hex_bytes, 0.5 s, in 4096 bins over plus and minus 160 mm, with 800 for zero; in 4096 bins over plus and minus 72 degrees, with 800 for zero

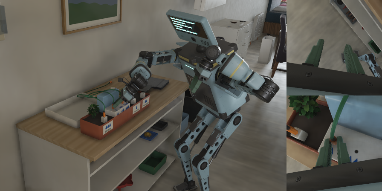R -127 764 1598, -68 73 -6, -7 1 100, 12. L 283 565 1422, -37 93 -2, -8 -1 100, 43. Base. Camera 905, 2 40 92, 100 -5 0

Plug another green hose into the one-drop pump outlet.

7CB7F6837800800800FFA8008008008008008009CD800800800
